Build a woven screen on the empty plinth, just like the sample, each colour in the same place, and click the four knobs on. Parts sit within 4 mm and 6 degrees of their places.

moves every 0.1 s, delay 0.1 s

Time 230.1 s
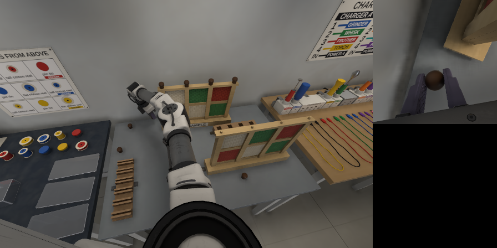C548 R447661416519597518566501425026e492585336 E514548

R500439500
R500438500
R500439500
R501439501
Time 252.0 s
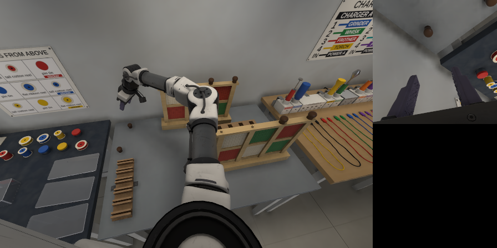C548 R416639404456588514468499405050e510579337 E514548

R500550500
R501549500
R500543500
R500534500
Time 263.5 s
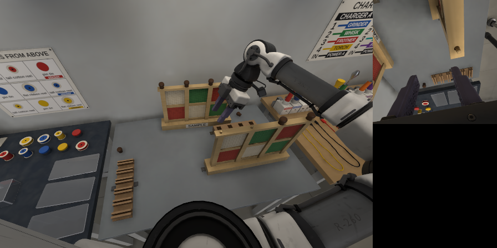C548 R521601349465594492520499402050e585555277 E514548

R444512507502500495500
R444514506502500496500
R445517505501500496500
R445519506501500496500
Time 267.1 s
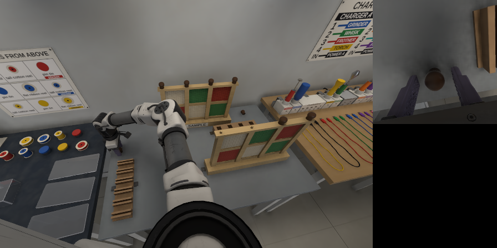C548 R407681363500600500520500402050e485587335 E514548

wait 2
R500500500500500500460
R500500500500500500460
R500500500500500500460
R500500500500500500460
R500500500500500500471
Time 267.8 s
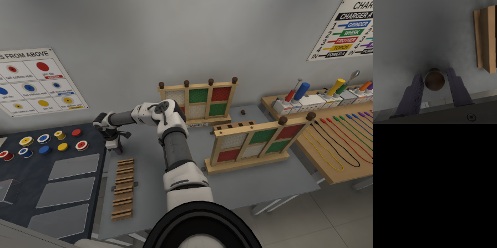C548 R407681363500600500520500402027e485587335 E514548

hold
R500496500
R501489500
R506481499
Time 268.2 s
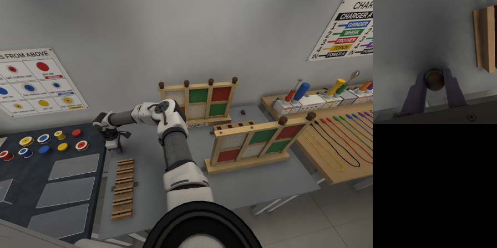C548 R407680363500600500520500402026e486585335 E514548

R516476497
R526471495
R535464494e537467504
R539459493
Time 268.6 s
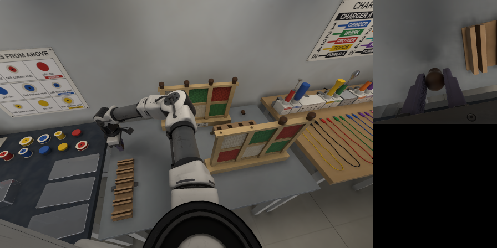C548 R416668361500600500520500402026e497576337 E514548

R541458493
R542459493
R543459492
R544460492
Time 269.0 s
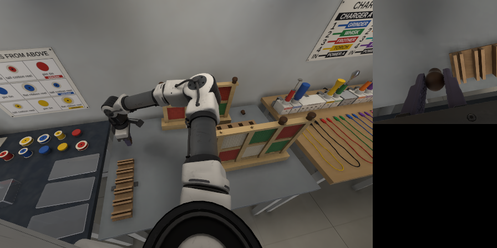C548 R433652358500600500520500402026e515562335 E514548

R545461492500500500500
R545463492
R546464491
R547465491e549488477
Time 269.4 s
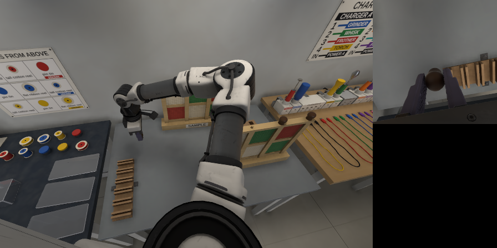C548 R451637355499600501520501402026e533550327 E514548

R549466491e551496475
R550468491e551506474
R551469492e548501470
R551471491e543495466
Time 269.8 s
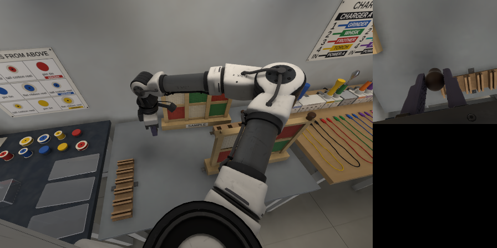C548 R470624351499600500520501402026e553550316 E514548

R552472491e539489462
R552474490e540500462
R553474491e540511462
R554477491e536509460
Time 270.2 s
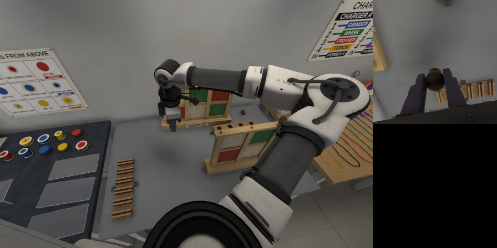C548 R491613347499600500520500402026e569550301 E514548

R555478490e532503456
R555479490500501499500e528500455
R556481490e525501454
R555484490
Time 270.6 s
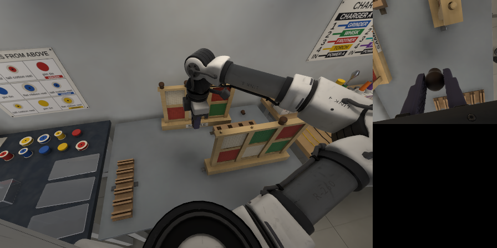C548 R513605343500600501519501402026e581551283 E514548

R553485490
R545488491
R534492494
R520495497
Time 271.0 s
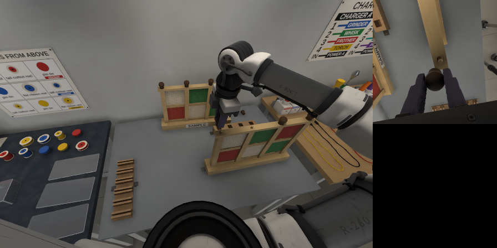C548 R531600339500600500519500402026e587552269 E514548

R509498499
hold
hold
hold
R497506498
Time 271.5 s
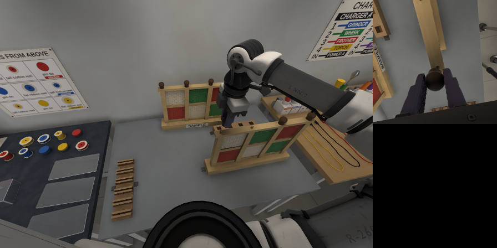C548 R533599339500600500519500402026e587552267 E514548

R495512496
R494516496
R496515497
R497514498
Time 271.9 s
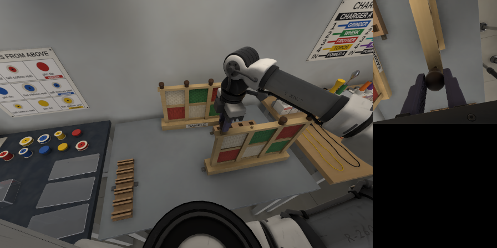C548 R531605338500600500519500402026e588554267 E514548

R499512499
R500511500
R500512500
R500512500
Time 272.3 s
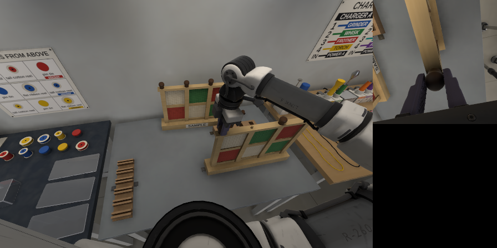C548 R531609338500600500519500402026e588556267 E514548

R500512500
hold
R500511500
hold
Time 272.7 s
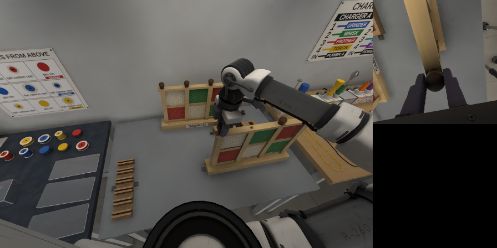C548 R531610338500600501519500402026e588557268 E514548

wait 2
R500504500
R500498500
R500497500
hold
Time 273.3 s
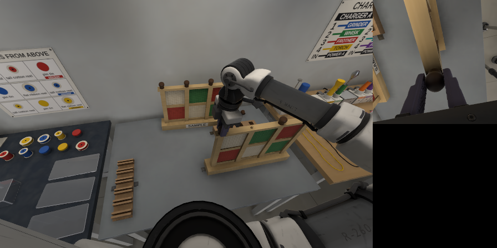C548 R531609337500600500519500402026e588556267 E514548

hold
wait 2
R500499500500500500515
hold
hold
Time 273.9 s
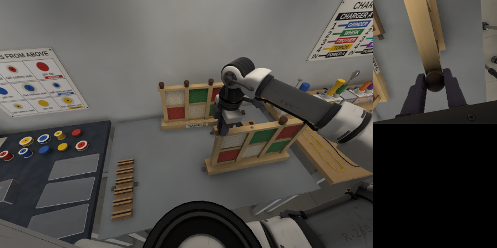C548 R531609337500600500519500402026e588556267 E514548

hold
hold
hold
R500495500
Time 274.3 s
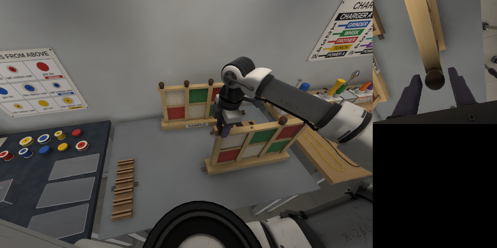C548 R531609337500600500519500402041e588556267 E514548

R500486500
R500474500
R500463500
R501461500
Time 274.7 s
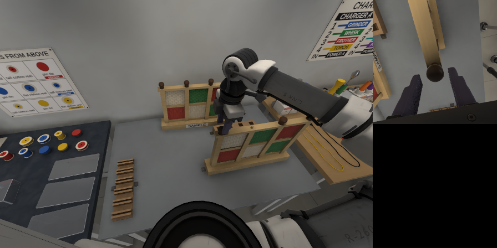C548 R531600337500600500519500402041e587552267 E514548

R500469500
R500481500
R500492500
hold
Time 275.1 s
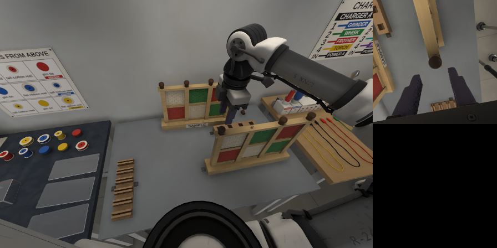C548 R531590338500600500519500402041e586548267 E514548

R500500500
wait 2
B501498500
B501496501
B502493501
B503491502
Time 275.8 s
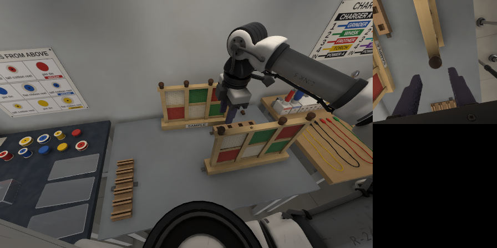C548 R531590337500600500519500402041e586548267 E514548

B505488502
B506485503
B506482503
B507479504
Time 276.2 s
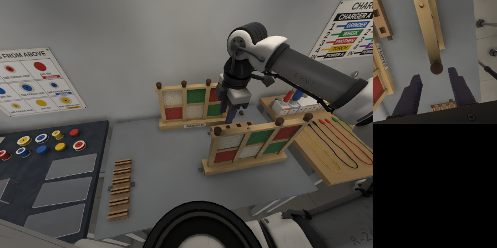C548 R531590337500600500519500402041e587548267 E514548

B508477505
B509474505
B510472505
B511469506
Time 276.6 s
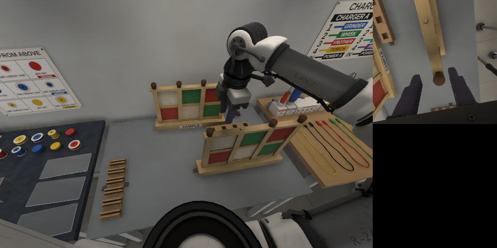C548 R531591337500600500519500402041e587548267 E514548

B511467507
B512465507
B513464507
B514462507
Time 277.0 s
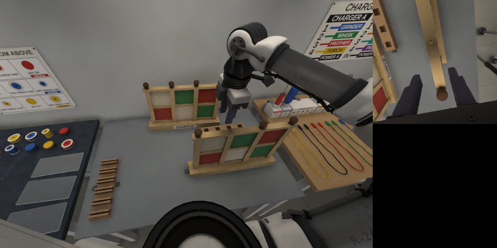C548 R531590338500600500519500402041e588548267 E514548

B514459508
B515457508
B515456508
B516455508
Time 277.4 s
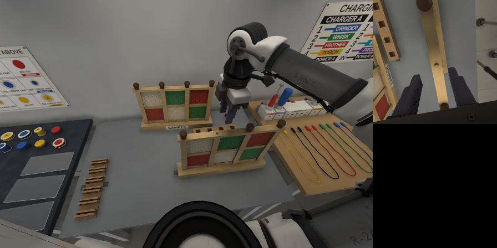C548 R531590338500600500519500402041e588548267 E514548

B516454509
B517453509
B517452509
B517451509
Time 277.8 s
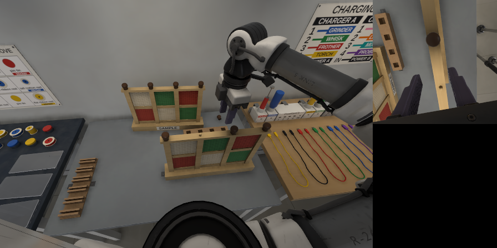C548 R531590338500600500519500402041e588548267 E514548

B517451510
B518451510
B518450510
B518450509
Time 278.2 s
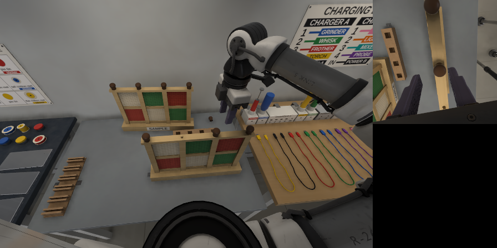C548 R531590338500600500519500402041e588548267 E514548

B518450509
B518450509
B517451510
B517451510
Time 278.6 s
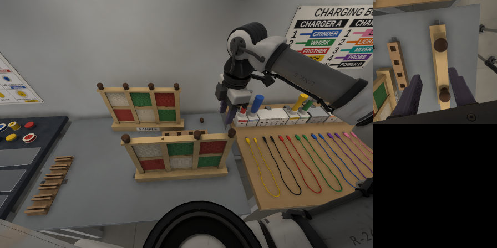C548 R531590338500600500519500402041e588548267 E514548

B517452509
B517453509
B516455509
B516456509
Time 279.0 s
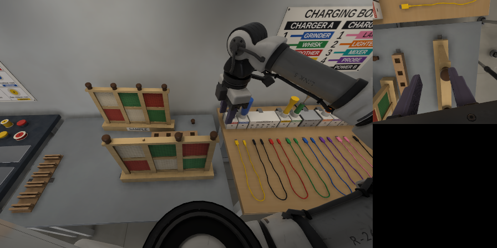C548 R531591338500600500519500402041e588548267 E514548

B515457508
B515458508
B514460507
B513461507
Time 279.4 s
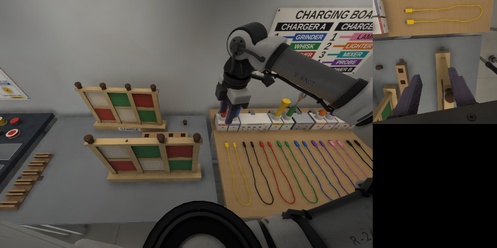C548 R531590338500600500519500402041e588548267 E514548

B512464507
B512466507
B512468506
B511470506
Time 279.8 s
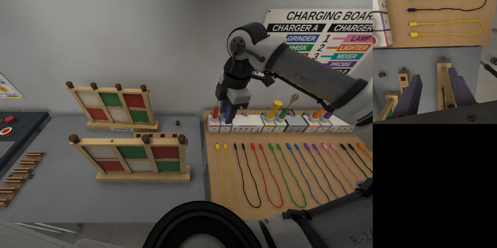C548 R531590338500600500519500402041e587548267 E514548

B509472505
B508475505
B508478504
B507481504
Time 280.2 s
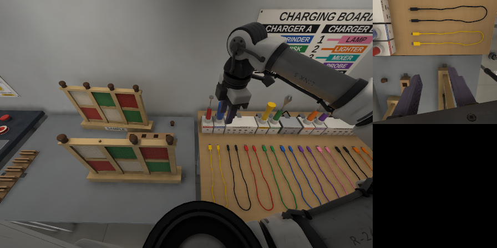C548 R531590338500600500519500402041e587548267 E514548

B506483503
B505485503
B504488502
B503491502
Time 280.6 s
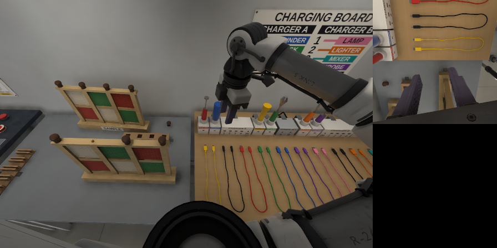C548 R531590338500600500519500402041e586548267 E514548

B502494501
hold
hold
hold
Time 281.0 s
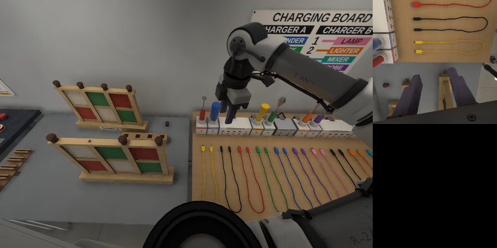C548 R531591338500600500519500402041e586548267 E514548

R496505500500503501509
R491511500500507501500
R485519501500512502500
R480524503501515503500
